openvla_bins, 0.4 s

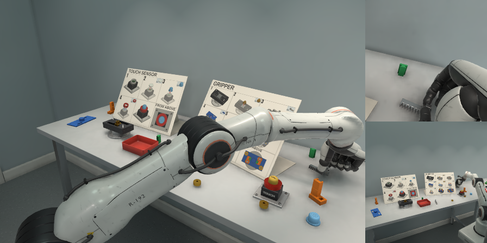R 511 175 913, -7 82 57, 84 -26 47, 0, tips 24 51 155, 26 77 157, 9 62 104, -14 57 93, -30 55 84. Base. Camera 521, -1 -93 -37

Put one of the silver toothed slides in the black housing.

128 127 127 128 128 128 0 129 135 125 129 121 124 128 127 123 128 128 124 128 129 125 128 128 128
